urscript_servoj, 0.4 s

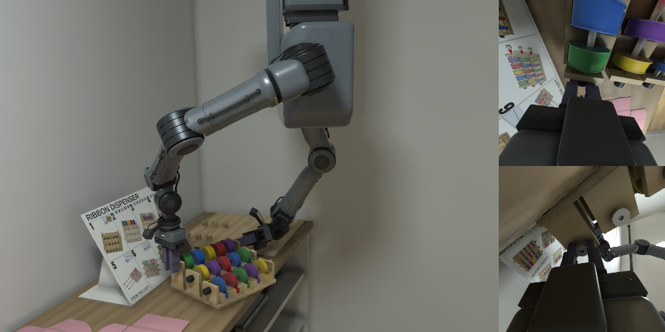R joints -27 8 15 62 -75 36 161, 228 -178 82, 72 69 0, -64 66 40, 24. L joints 68 4 -115 70 -58 -12 21, 426 13 85, 0 0 -100, -69 72 0, 19. Torso joints 761. Base. Camera 205 1434 677, -2 -98 -20, -100 2 -3
servoj([-0.4633, 0.1478, 0.2653, 1.0821, -1.3165, 0.6231, 2.8025]) # right
rq_move(191) # right
servoj([1.1834, 0.0722, -2.0065, 1.2225, -1.0078, -0.2128, 0.3719]) # left
rq_move(204) # left
set_torso([0.761])
set_base([0.000, 0.000, 0.0000])

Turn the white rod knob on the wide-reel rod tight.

servoj([-0.4500, 0.1347, 0.2946, 1.0585, -1.3547, 0.6011, 2.9617]) # right
rq_move(150) # right
servoj([1.1841, 0.0726, -2.0078, 1.2231, -1.0069, -0.2121, 0.3677]) # left
rq_move(255) # left
set_base([0.000, 0.000, 0.0003])
